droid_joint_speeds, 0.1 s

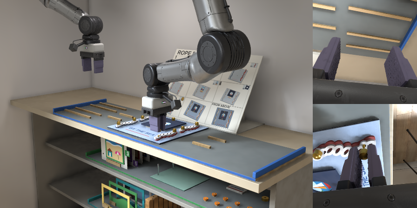R joints -3 30 -77 108 4 -78 -13, 101 -89 55, 0 0 -100, -100 -1 0, 12. L joints -4 77 -63 135 26 -61 72, 151 339 197, 0 0 -100, -2 100 0, 67. Torso joints 685. Base. Camera -747 -977 415, 67 71 -22, 72 -69 0

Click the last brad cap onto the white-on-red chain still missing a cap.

[0.00, -0.03, -0.01, -0.11, -0.01, 0.08, 0.00, 1.00, 0.00, 0.00, 0.00, 0.00, 0.00, 0.00, 0.00, 0.29, 0.000, 0.000, 0.000, 0.00]
